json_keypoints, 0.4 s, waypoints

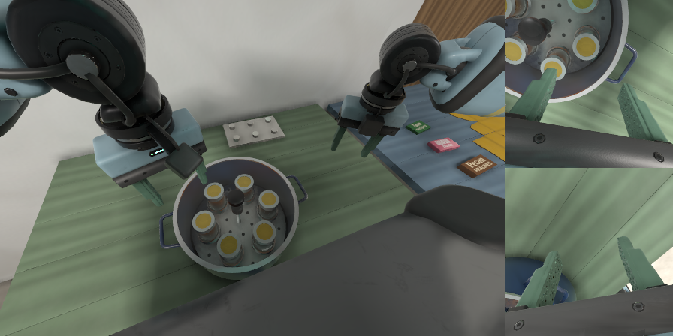R 400 -361 182, 0 0 -100, -62 -78 0, 61. L 382 32 244, 0 -1 -100, -23 97 -1, 68. Base. Camera 186 -25 502, 58 -21 -78, -34 -94 0
{"right": {"points": [400.3, -361.5, 302.3, 425.5, -329.3, 182.4, 375.1, -392.9, 182.3]}, "left": {"points": [381.9, 33.2, 364.2, 372.1, 74.9, 243.8, 392.2, -10.5, 244.6]}, "base": [0.0, 0.0, 0.000]}

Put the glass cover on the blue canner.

{"right": {"points": [400.0, -361.8, 302.2, 425.2, -329.7, 182.3, 374.8, -393.3, 182.1]}, "left": {"points": [382.4, 42.3, 367.6, 372.4, 84.5, 247.5, 392.5, -0.9, 247.8]}, "base": [0.0, -0.1, 0.000]}
